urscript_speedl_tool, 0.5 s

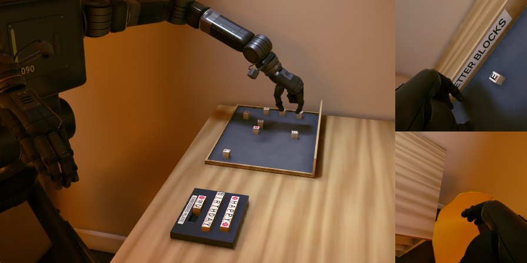R -251 374 697, 0 100 0, 81 0 -59, 96, tips 15 -12 123, 21 106 124, 4 106 125, -13 107 122, -28 104 102. L 295 544 1402, 12 97 22, -90 1 43, 22, tips 15 -21 124, 15 -72 125, 6 -44 74, -10 -40 66, -22 -39 60. Base. Camera 619, 0 41 91, 100 0 0

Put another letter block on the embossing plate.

speedl(in_tool([0.001, 0.000, 0.000, 0.00, 0.00, 0.00]), a=5) # right
rq_move(0) # right
set_thumb([0.000, 0.000, 0.000]) # right
set_index([0.000, 0.000, 0.000]) # right
set_middle([0.000, 0.000, 0.000]) # right
set_ring([0.000, 0.000, 0.000]) # right
set_little([0.000, 0.000, 0.000]) # right
speedl(in_tool([-0.165, -0.018, 0.075, 0.00, -0.09, 0.06]), a=5) # left
rq_move(198) # left
set_thumb([0.000, 0.000, 0.000]) # left
set_index([0.000, 0.000, 0.000]) # left
set_middle([0.000, 0.000, 0.000]) # left
set_ring([0.000, 0.000, 0.000]) # left
set_little([0.000, 0.000, 0.000]) # left
set_base([0.000, 0.000, 0.000])
